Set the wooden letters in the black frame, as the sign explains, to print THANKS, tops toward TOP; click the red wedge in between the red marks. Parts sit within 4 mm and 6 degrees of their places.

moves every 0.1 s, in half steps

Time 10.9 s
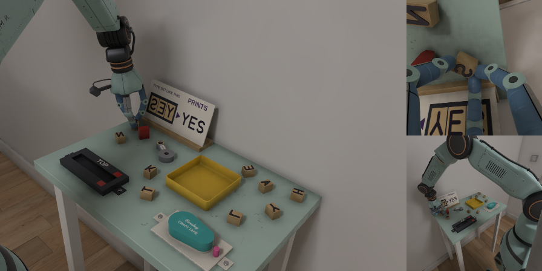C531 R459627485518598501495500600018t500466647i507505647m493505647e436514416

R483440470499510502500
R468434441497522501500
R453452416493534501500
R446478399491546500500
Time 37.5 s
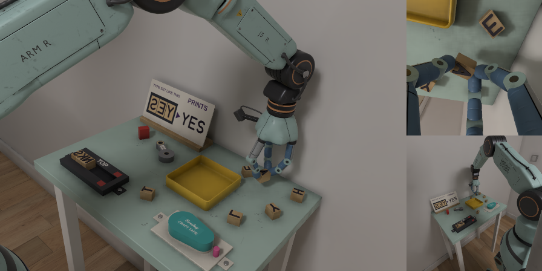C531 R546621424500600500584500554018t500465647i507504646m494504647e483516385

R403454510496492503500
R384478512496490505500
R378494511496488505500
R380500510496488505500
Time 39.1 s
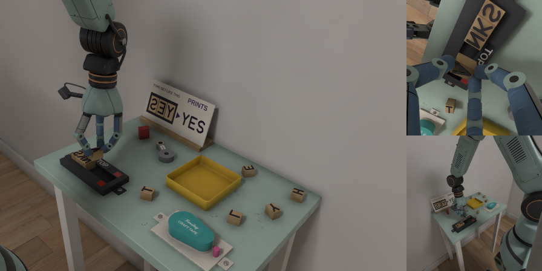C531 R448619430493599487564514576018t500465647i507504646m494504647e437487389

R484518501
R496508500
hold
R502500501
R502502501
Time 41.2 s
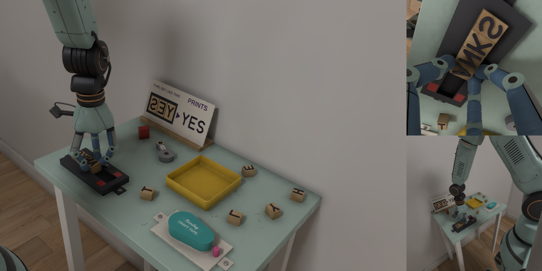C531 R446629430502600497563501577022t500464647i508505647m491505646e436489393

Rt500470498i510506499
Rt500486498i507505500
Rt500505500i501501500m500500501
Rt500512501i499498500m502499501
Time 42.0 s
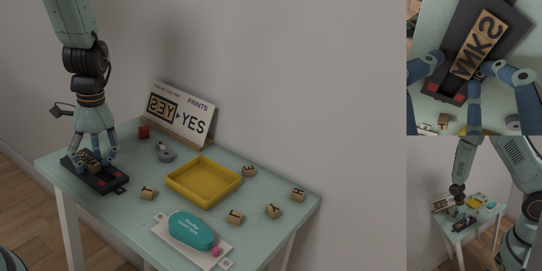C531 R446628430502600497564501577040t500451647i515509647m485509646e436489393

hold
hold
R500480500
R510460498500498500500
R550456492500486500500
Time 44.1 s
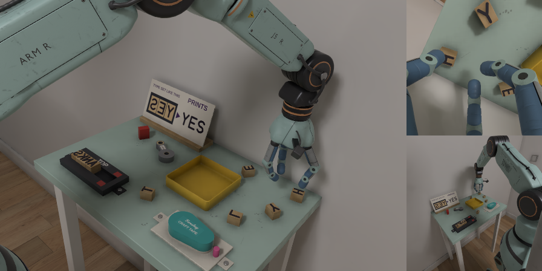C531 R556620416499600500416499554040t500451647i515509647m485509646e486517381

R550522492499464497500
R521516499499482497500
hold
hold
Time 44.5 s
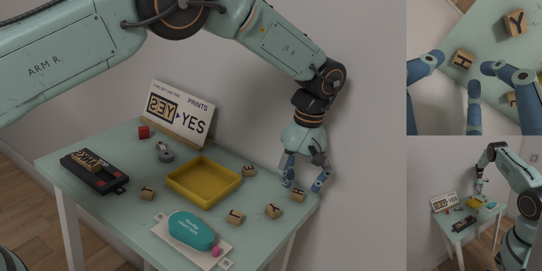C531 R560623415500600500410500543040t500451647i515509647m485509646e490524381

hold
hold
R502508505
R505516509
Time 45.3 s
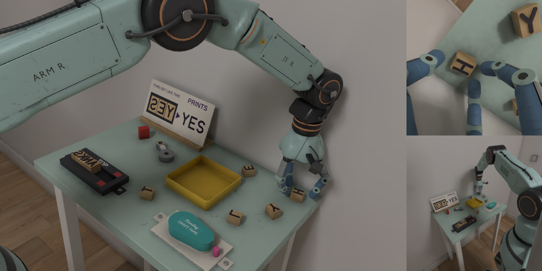C531 R561629417500600500410500544040t500451647i515509647m485509646e491528382

R500510500
hold
hold
hold
Rt500515500i492495500m508495500
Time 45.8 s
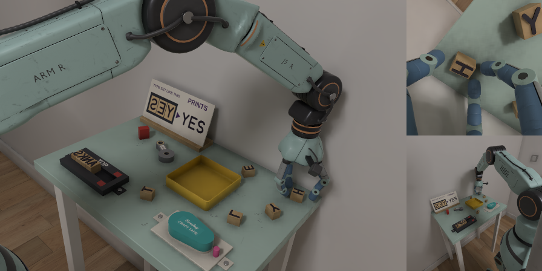C531 R561630417500600500410500544039t500452647i515508647m485508646e492528382

hold
hold
hold
Rt500505499i496498498m504498499
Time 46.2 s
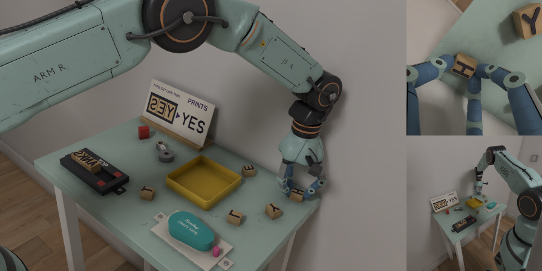C531 R561630417500600500410500544021t500464647i508505647m492505647e492528382

Rt500508499i495497498m504497499
Rt500509498i495496497m505496498
Rt500510498i495495497m505495498
Rt500511497i495493496m504493497
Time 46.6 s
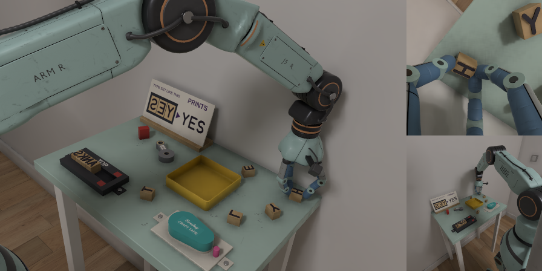C531 R561630417500600500410500544019t500466647i507505647m493505648e492528382

Ri494492496m504492496
hold
hold
R500478500
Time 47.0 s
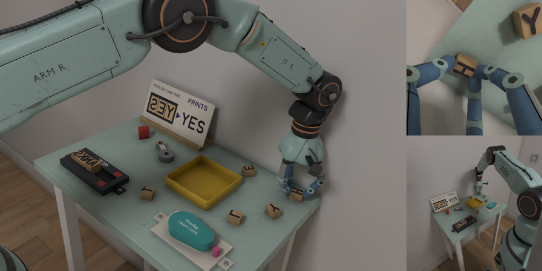C531 R561630417500600500410500544018t500465647i507505647m493505647e492528382

R493456501
R459438503501492498500
R420436505501480498500
R387454505499468497500
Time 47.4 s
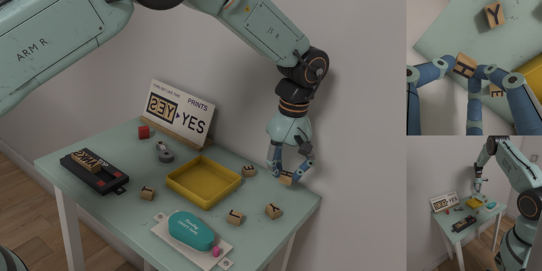C531 R549617417502600500406502535018t500465647i507505647m493505647e484514381

R371480506499460497500
R366496508498456499500
R366500508498456499500
R364500507499456497500
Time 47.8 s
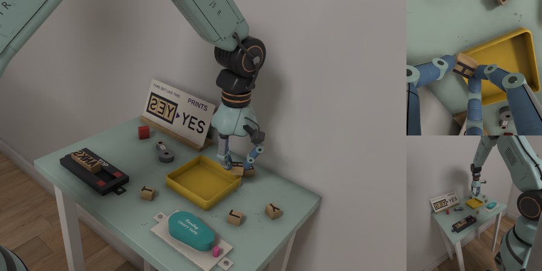C531 R521616418505600500400505503018t500465647i507505647m493505647e467497381

R362500506499456497500
R362500506499456497500
R365500505501456498500
R367500506501456498500
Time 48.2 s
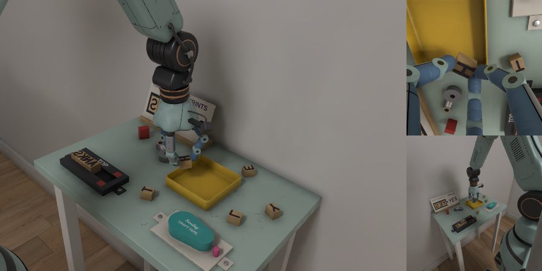C531 R491616419508600503405508470018t500465647i507505647m493505647e451486379

R367500506501456498500
R364500507501456498500
R367502506503456499500
R369506507503456499500
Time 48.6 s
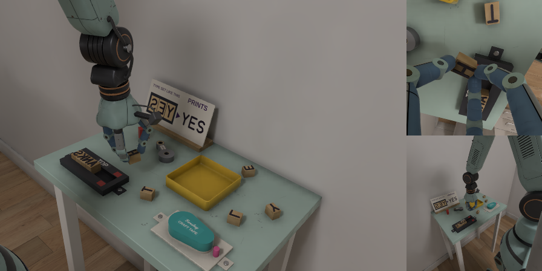C531 R462616420509599507420511441018t500465647i507505647m493505647e438480376

R378512507503458499500
R410522504503464499500
R450528503502474501500
R479520501
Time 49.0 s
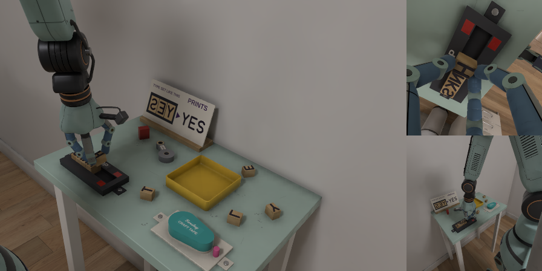C531 R446620420508599510437513424018t500465647i507505647m493505647e432479378

R495508502
hold
hold
R503516499501498498500
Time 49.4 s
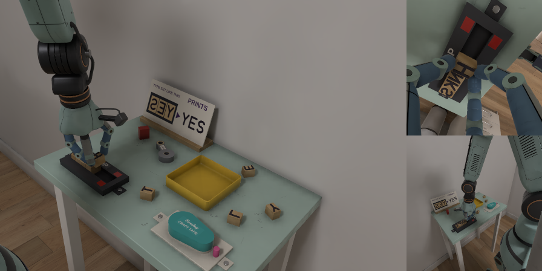C531 R445621420508599510437513424018t500465647i507505647m493505647e432479379

R505532498
R503530499503498499500
R500518500
R497508496
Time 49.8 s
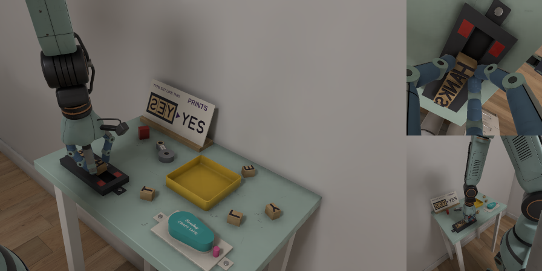C531 R446627420509599512438514423018t500465647i507505647m493505647e434483384

R497504496498500499500
R503504499494500504500
R505504504489500508500
R502506505486500511500
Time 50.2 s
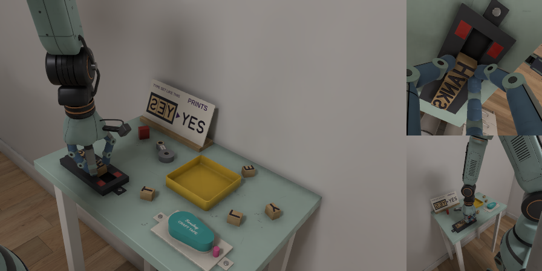C531 R446627420505600506437508422018t500465647i506505647m493505647e435484386

R499506506489500510500
R499506506492500507500
R501504503496500505500
R500502500
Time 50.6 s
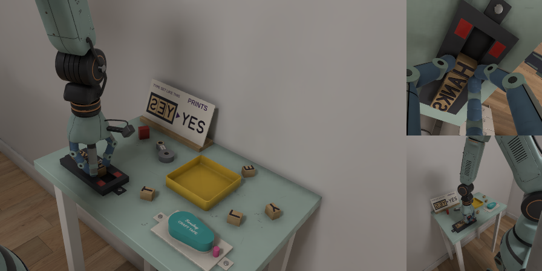C531 R446628421500600501437500422018t500465647i506505647m493504647e437486388

hold
hold
Rt500480499i510506500m490506500
Rt500472498
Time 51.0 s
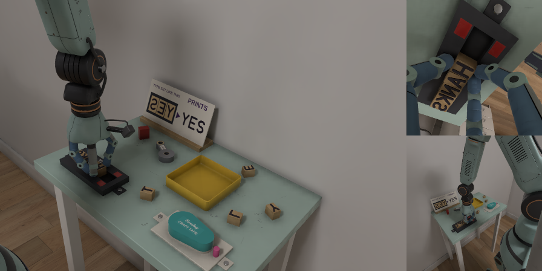C531 R446628421500600501437500422029t500456647i509506646m490506647e437486388

Rt500471497i510506499m490506499
Rt500493499i505503500m495503500
Rt500508501i501500500m500500501
Rt500513502i499499501m502499501
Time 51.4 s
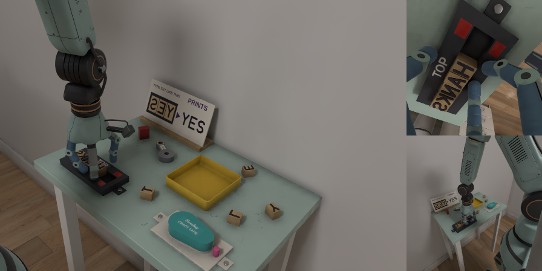C531 R446628421500600501437500422047t500445646i516510646m483510647e437486388

hold
Ri499499500m501499499
Rt500502500
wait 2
R500482500
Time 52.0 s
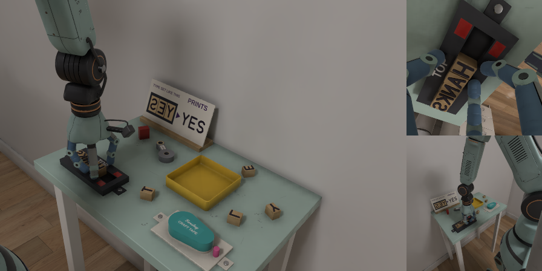C531 R446628421500600501437500422040t500451647i515509647m485509646e437486388

R503466499500504500500
R520460490500516500500
R542464480500534500500
R558476474500554500500
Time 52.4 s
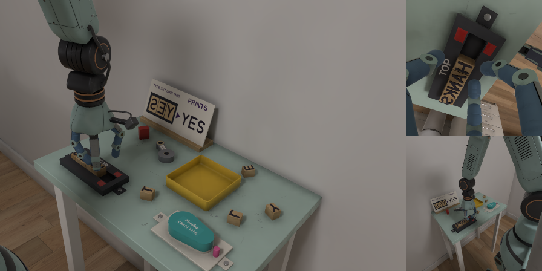C531 R450621419500600501428501431040t500451647i515509647m485509646e436481381

R566490473500570500500
R566498472498576499500
R567500470498578499500
R565504469500578500500
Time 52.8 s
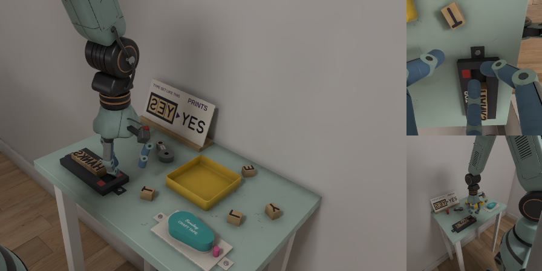C531 R465619413500600501402500480040t500451647i515509647m485509646e441481377

R559510473500574500500
R542516482498560499500
R521518492498544499500
R508512497499524497500
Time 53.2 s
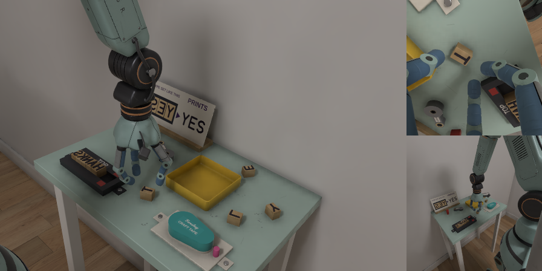C531 R474622409500600500403499525040t500451647i515509647m485509646e447483378

R501504498
R498500499500500500500
hold
hold
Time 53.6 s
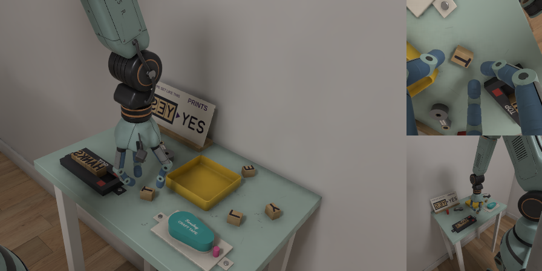C531 R474623409500600500404500529040t500451647i515509647m485509646e447483378

R504508502500500500500
R507518503500502500500
R505524503
R502526501
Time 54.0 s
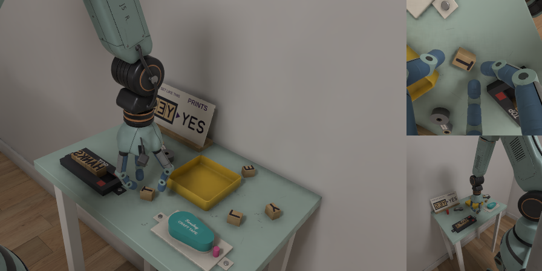C531 R475626409500600500404500530040t500451647i515509647m485509646e449486381

R500522500
R500518500
hold
hold
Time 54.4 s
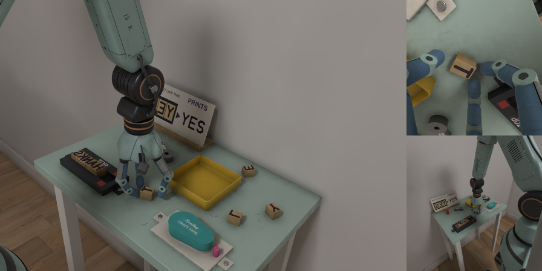C531 R475630409500600500404500530040t500451647i515509647m485509646e451488383

R500500500
hold
Rt500511500i492495500m508495500
Rt500515500
Rm507496500
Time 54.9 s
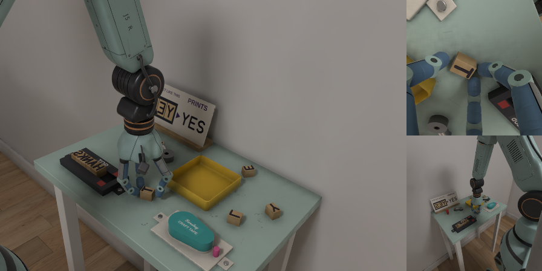C531 R475630409500600500404500530031t500457647i512507647m488507647e452488383

hold
Rt500505499i498498499m503498499
Rt500507499i497497499m504497499
Rt500509498i496496498m504496498
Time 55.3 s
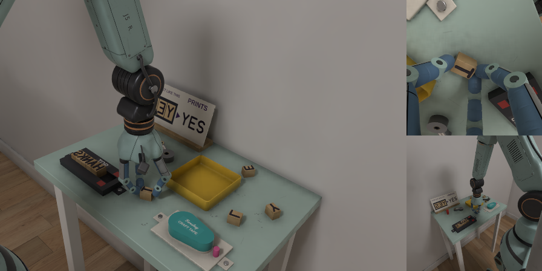C531 R475630409500600500404500530020t500465647i508505647m493505647e452488383

Rt500510498i495495498m504495498
Rt500510497i494494497m504494497
Rt500511496i494493496m504493496
hold
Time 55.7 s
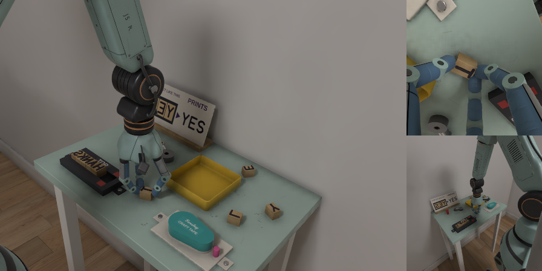C531 R475630409500600500404500530018t500466647i507505648m493505647e451488383

hold
hold
R500482500
R500466500500502500500
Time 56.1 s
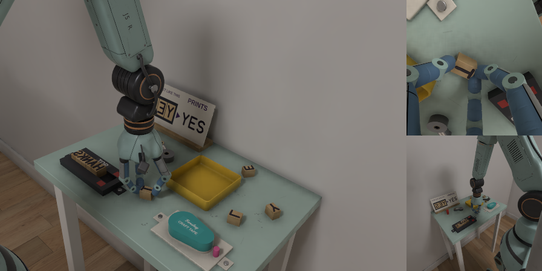C531 R475629409500600500404500530018t500466646i507505647m493505647e451487382

R497460501500516500500
R494462504498532499500
R487464509497550496500
R482468516497566496500
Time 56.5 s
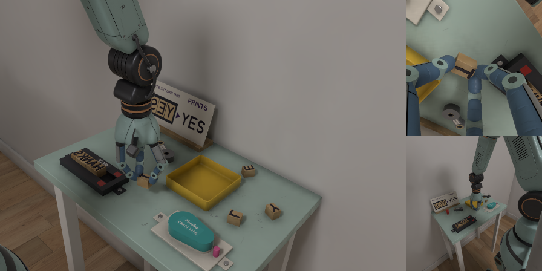C531 R474621410501600500411501545018t500466646i507505647m493505647e445482377

R473476520497574496500
R469484523496576498500
R468492525496576498500
R468496525496576498500
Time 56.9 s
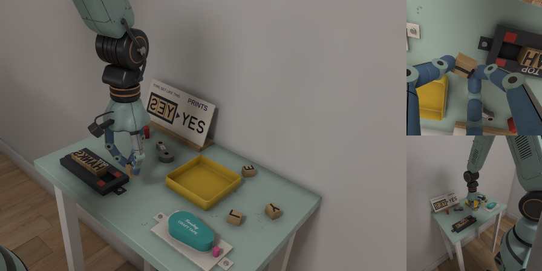C531 R467616414502600496453505588018t500466646i507505647m493505647e441481378

R467500524498574499500
R467500524497574501500
R468504525497574501500
R469508523497576501500
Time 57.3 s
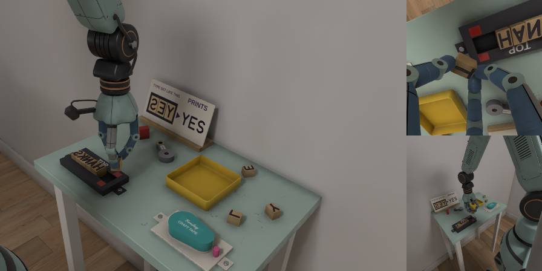C531 R460616420499600493507507599018t500466646i507505647m493505647e439482381

R472514522496576503500
R476518518496572503500
R487518509497558501500
R496516503499544502500
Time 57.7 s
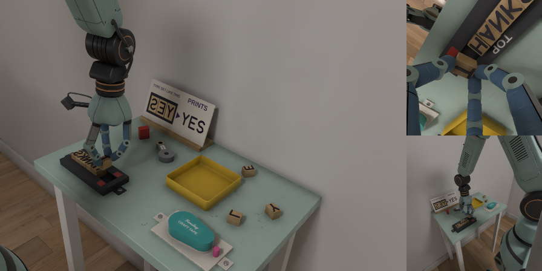C531 R455620423494599491555511583018t500466646i507505647m493505647e440485385

R500508500501524503500
hold
hold
R500516500500498500500
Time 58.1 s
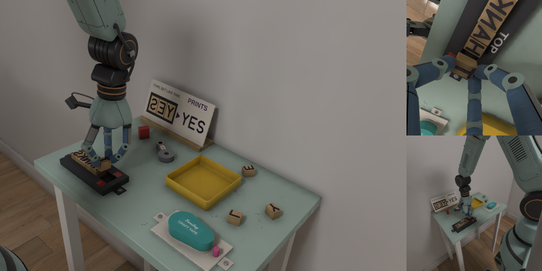C531 R455621423492599492564511576018t500466646i507505647m493505647e441485386

R500530500
R502528501
R502518501
R501508503
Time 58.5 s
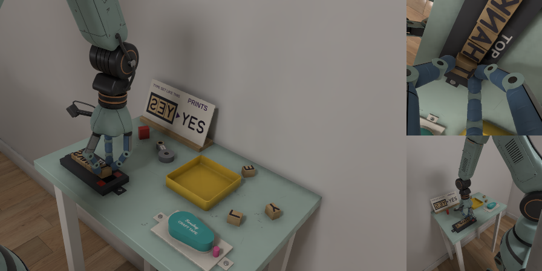C531 R455626423492599492563511577018t500466646i507505647m493505647e442488389

R501504503503498499500
R497506501509498491500
R495508497516500485500
R493506497515500487500
